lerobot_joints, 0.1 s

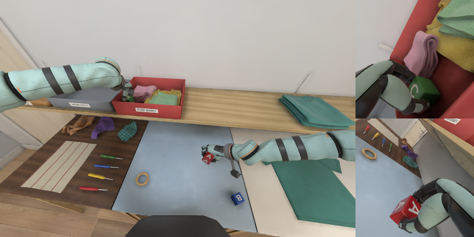R joints 75 71 -105 123 15 -21 78, 397 -146 168, 11 15 -98, 60 78 19, 35, tips 12 12 105, 18 60 105, 3 60 105. L joints 93 65 -82 96 86 -77 70, 590 241 375, 7 22 -97, -99 13 -5, 35, tips 13 -15 104, 18 -62 105, 3 -63 105. Torso joints 323. Base. Head 0 40. Camera 106 0 698, 73 0 -68, 0 -100 0
{"right_j1.pos": 75.2, "right_j2.pos": 70.7, "right_j3.pos": -105.4, "right_j4.pos": 123.3, "right_j5.pos": 14.9, "right_j6.pos": -21.2, "right_j7.pos": 78.2, "right_grip.pos": 43, "right_thumb_x.pos": 12.4, "right_thumb_y.pos": 12.5, "right_thumb_z.pos": 104.6, "right_index_x.pos": 18.0, "right_index_y.pos": 59.6, "right_index_z.pos": 105.1, "right_middle_x.pos": 3.2, "right_middle_y.pos": 60.0, "right_middle_z.pos": 104.9, "left_j1.pos": 93.1, "left_j2.pos": 65.4, "left_j3.pos": -82.1, "left_j4.pos": 96.2, "left_j5.pos": 85.8, "left_j6.pos": -77.1, "left_j7.pos": 69.9, "left_grip.pos": 43, "left_thumb_x.pos": 12.8, "left_thumb_y.pos": -15.1, "left_thumb_z.pos": 104.2, "left_index_x.pos": 17.6, "left_index_y.pos": -62.0, "left_index_z.pos": 105.2, "left_middle_x.pos": 3.3, "left_middle_y.pos": -62.7, "left_middle_z.pos": 105.4, "t1.pos": 322.8, "forward.pos": 0.0, "left.pos": 0.0, "turn_left.pos": 0.0, "pan.pos": 0.0, "tilt.pos": 40.1}

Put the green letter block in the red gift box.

{"right_j1.pos": 75.2, "right_j2.pos": 70.7, "right_j3.pos": -105.4, "right_j4.pos": 123.3, "right_j5.pos": 14.9, "right_j6.pos": -21.2, "right_j7.pos": 78.2, "right_grip.pos": 25, "right_thumb_x.pos": 14.3, "right_thumb_y.pos": 32.7, "right_thumb_z.pos": 101.5, "right_index_x.pos": 17.6, "right_index_y.pos": 47.1, "right_index_z.pos": 101.7, "right_middle_x.pos": 2.9, "right_middle_y.pos": 52.4, "right_middle_z.pos": 102.2, "left_j1.pos": 93.1, "left_j2.pos": 65.4, "left_j3.pos": -82.1, "left_j4.pos": 96.3, "left_j5.pos": 85.7, "left_j6.pos": -77.1, "left_j7.pos": 70.0, "left_grip.pos": 25, "left_thumb_x.pos": 13.6, "left_thumb_y.pos": -34.4, "left_thumb_z.pos": 99.4, "left_index_x.pos": 17.6, "left_index_y.pos": -50.0, "left_index_z.pos": 102.2, "left_middle_x.pos": 3.6, "left_middle_y.pos": -54.8, "left_middle_z.pos": 103.3, "t1.pos": 322.9, "forward.pos": 0.2, "left.pos": 0.1, "turn_left.pos": 0.0, "pan.pos": 0.1, "tilt.pos": 40.0}
